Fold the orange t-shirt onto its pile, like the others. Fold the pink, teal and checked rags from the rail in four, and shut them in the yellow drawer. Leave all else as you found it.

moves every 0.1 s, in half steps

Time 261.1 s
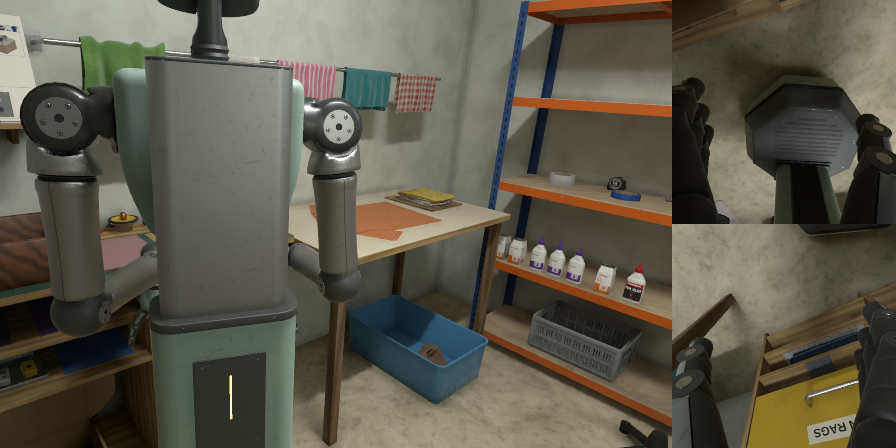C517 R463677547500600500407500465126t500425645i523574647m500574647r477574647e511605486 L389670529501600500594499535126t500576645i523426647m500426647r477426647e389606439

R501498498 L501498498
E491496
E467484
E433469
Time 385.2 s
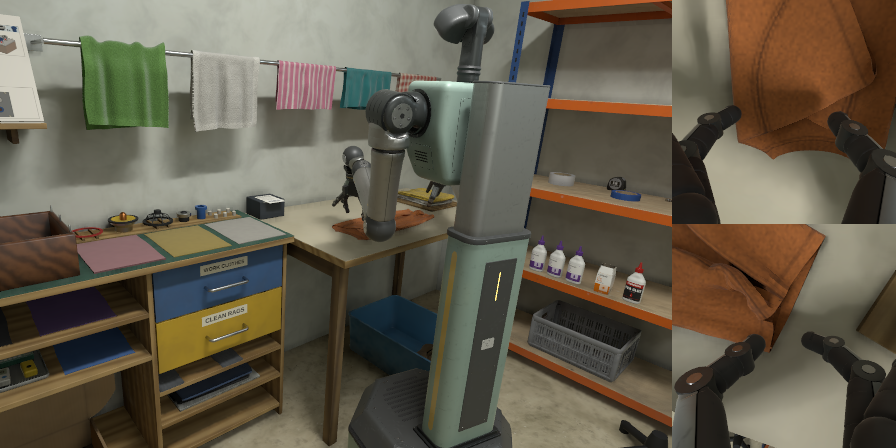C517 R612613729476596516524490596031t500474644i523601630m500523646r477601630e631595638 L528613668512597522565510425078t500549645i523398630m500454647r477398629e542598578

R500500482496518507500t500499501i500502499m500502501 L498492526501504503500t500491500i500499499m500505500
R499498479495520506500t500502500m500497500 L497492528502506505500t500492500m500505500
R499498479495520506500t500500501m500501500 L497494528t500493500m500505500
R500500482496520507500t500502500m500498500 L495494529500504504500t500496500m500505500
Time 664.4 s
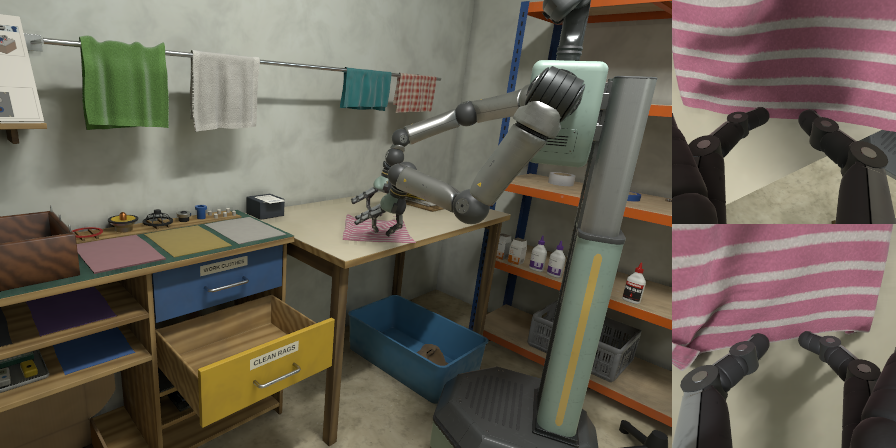C517 R551620702475597495403475502025t500478645i523602630m500521646r477603629e636516710 L552619639476595520597525498026t500522645i523399631m500479647r477398629e603573554

hold
hold
R485500496505498496500 L488498497500498496500
R467502495508498490500 L477498497499496489500
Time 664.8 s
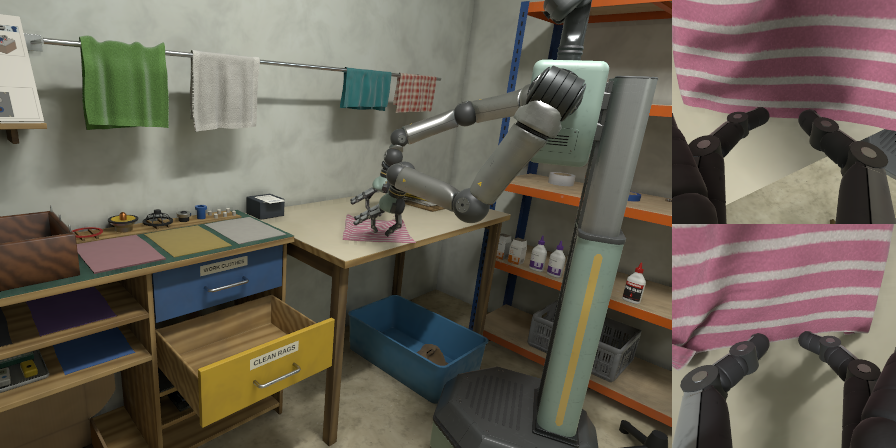C517 R551620702476597496403476501025t500478645i523602630m500521646r477603629e634516709 L551619638477595520597523499026t500522645i523399631m500479647r477398629e602573555

R455502492513498485500 L468500497500496485500
R455502492515498484500 L468502497500496485500
R472496491e448514434 L481500498499498489500
Re486524474
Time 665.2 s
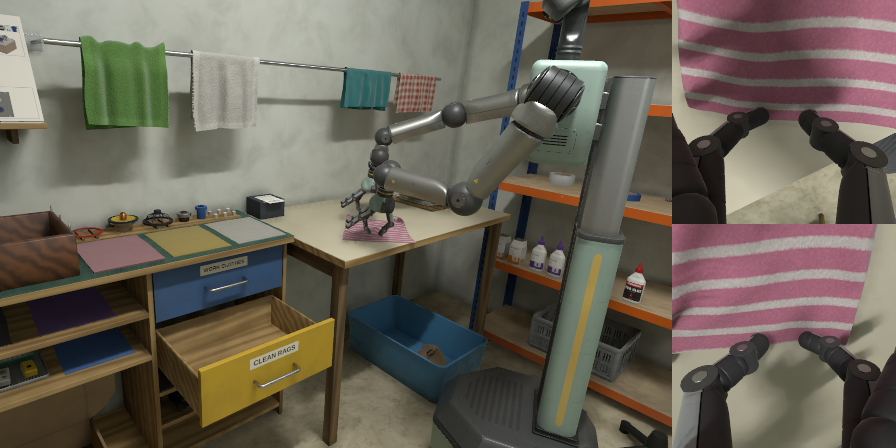C517 R541621701485599504401485498025t500478645i523602630m500521646r477603629e619517693 L545620638488597519599513501026t500522645i523399631m500479647r477398629e600569562

R507498501e502530490
Re501530488
Re500528487
Re500528487
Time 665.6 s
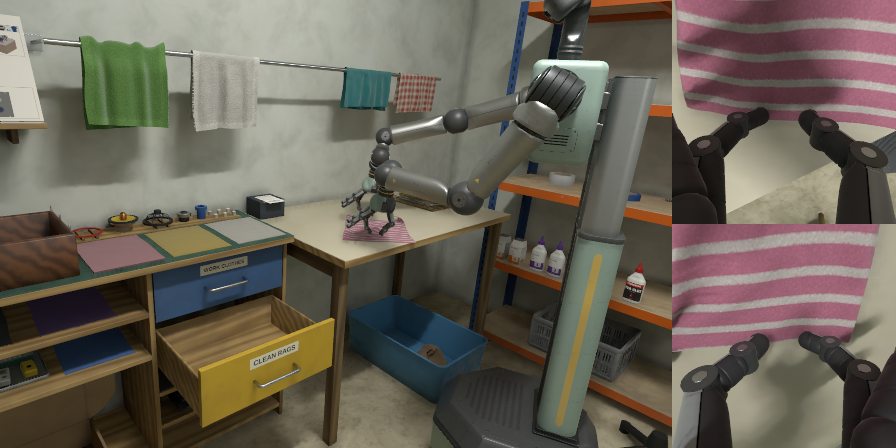C517 R542621702485599504401485498025t500478645i523602630m500521646r477603629e621523693 L545620639487597519599513501026t500522645i523399631m500479647r477398629e601569563

Re500526487
Re501524488
R504496498e501524488
Re503524488
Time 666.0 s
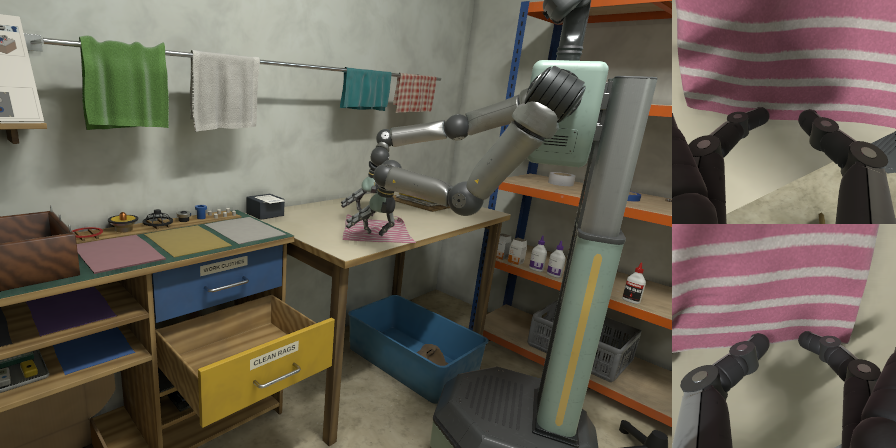C517 R542621702485599504401485498025t500478645i523602630m500521646r477603629e623529692 L545620638487597519599513501026t500522645i523399631m500479647r477398629e601570563

Re502522486
Re502522486
R502498499e505524487
R502498499e505524487
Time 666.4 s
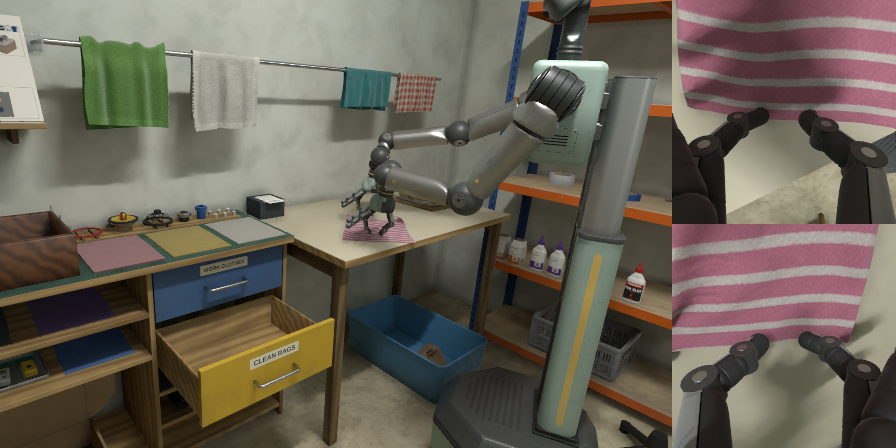C517 R542621702485599504401485498025t500478645i523602630m500521646r477603629e625534690 L545620638487597519599513501026t500522645i523399631m500479647r477398629e601570563

Re505522487
Re507524486
Re506526484
Re508526483
